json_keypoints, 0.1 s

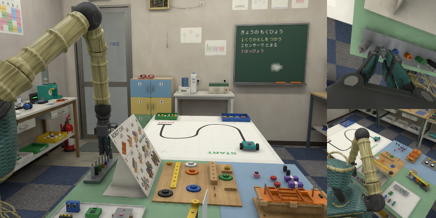R 616 11 815, 0 0 -100, -73 -68 0, 16. Base. Camera -64 -1298 1309, 63 76 -18, 77 -64 -1
{"arm": {"points": [616.7, 11.3, 935.4, 629.3, 23.6, 815.3, 602.9, -1.2, 815.5]}, "base": [0.0, 0.0, 0.000]}

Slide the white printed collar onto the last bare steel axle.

{"arm": {"points": [615.8, 11.2, 914.4, 623.1, 18.1, 794.4, 608.2, 4.2, 794.5]}, "base": [0.1, 0.1, 0.000]}
